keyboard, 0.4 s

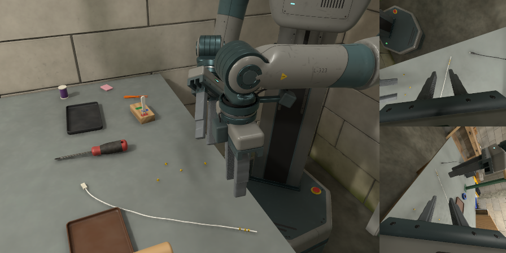R 46 460 629, -6 58 -81, -58 -68 -45, 41. L 101 463 474, 7 100 1, 21 0 -98, 40. Camera 583, 1 56 83, 100 -1 0

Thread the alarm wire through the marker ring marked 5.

L> r1
